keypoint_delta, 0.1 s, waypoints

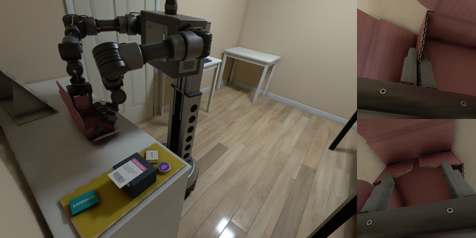R -480 532 866, -1 100 -1, 75 1 67, 74. L -351 577 699, -47 77 -43, -67 0 74, 2. Base. Camera 1407, 5 55 83, 100 -9 0

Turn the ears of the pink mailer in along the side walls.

R498511499497499497503499504 L500508501497502505503502498 B500500500
